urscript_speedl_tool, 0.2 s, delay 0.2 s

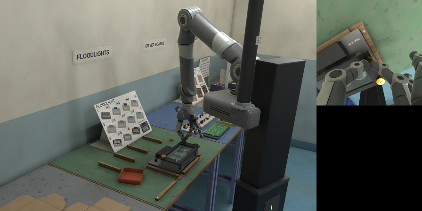R 182 715 1666, 1 100 0, 88 0 47, 1, tips 0 -13 176, 30 99 174, 0 12 178, -30 98 175. Base. Camera 830, 1 31 95, 100 -4 0

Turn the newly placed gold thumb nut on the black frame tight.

speedl(in_tool([-0.005, -0.006, 0.000, 0.00, 0.00, 1.98]), a=5)
rq_move(255)
set_thumb([0.000, 0.000, 0.000])
set_index([0.000, 0.000, 0.000])
set_middle([0.000, 0.000, 0.000])
set_ring([0.000, 0.000, 0.000])
set_base([0.000, 0.000, 0.00])
